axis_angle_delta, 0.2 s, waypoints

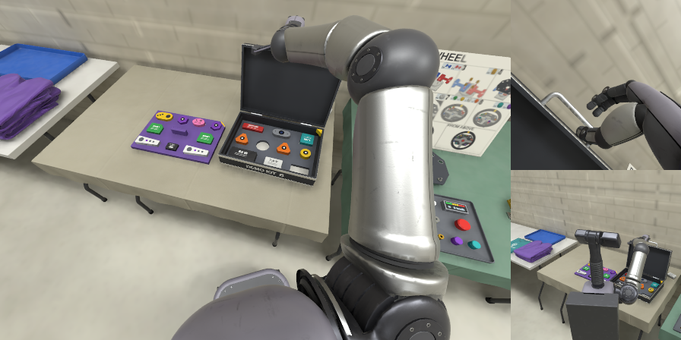R 743 -295 367, 56 -33 -76, 65 -40 65, 26, tips 13 20 105, 20 59 105, 5 58 105, -8 34 56. Base. Head -14 57. Camera 118 -18 663, 52 -13 -84, -25 -97 0

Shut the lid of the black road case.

position: 4.8 -2.9 -1.8; rotation: -0.47 -0.88 0.08 1.6; gripper: 2.6; thumb: 0.0 0.0 0.0; index: 0.0 0.0 -0.1; middle: 0.0 0.1 0.0; ring: 0.0 0.0 0.0
base: 0.0 0.0 0.0
